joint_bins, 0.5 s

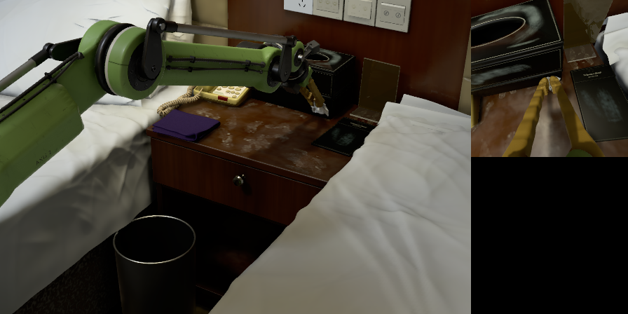R joints 3 77 110 0 46 0, 1235 -64 608, 68 -3 -73, -5 -100 0, 1. Torso joints 30. Camera -410 -814 1463, 75 45 -49, 51 -86 0

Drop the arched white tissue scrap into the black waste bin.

119 119 123 128 126 127 0 128
